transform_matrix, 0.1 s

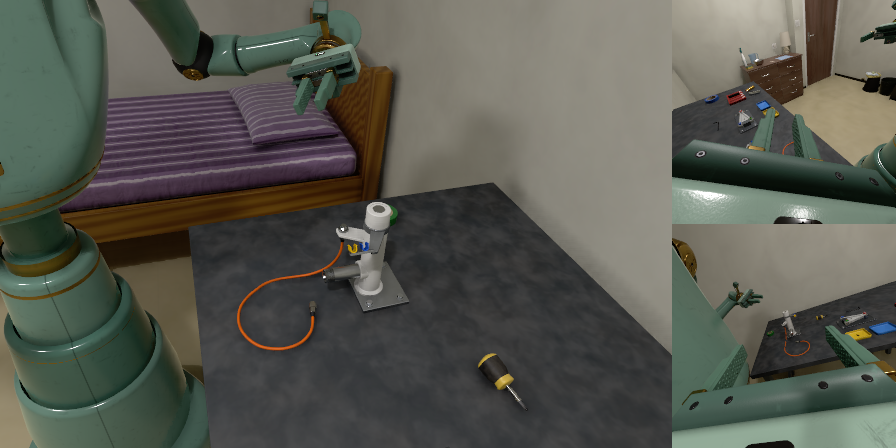R 269 -87 339, 12 99 -7, 99 -12 -10, 110. L 198 454 332, 77 -61 -20, -63 -68 -37, 25. Camera 801 178 624, -68 38 -62, 45 89 5
right matrix: 0.109 0.987 0.117 0.269 0.058 -0.124 0.991 -0.087 0.992 -0.101 -0.071 0.339; gripper: 0.110
left matrix: -0.091 -0.632 0.770 0.198 -0.410 -0.681 -0.607 0.454 0.908 -0.370 -0.197 0.332; gripper: 0.025

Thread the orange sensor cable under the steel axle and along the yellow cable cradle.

right matrix: 0.109 0.987 0.117 0.269 0.058 -0.123 0.991 -0.087 0.992 -0.101 -0.071 0.339
left matrix: 0.028 -0.686 0.727 0.215 -0.479 -0.648 -0.593 0.435 0.877 -0.332 -0.347 0.285
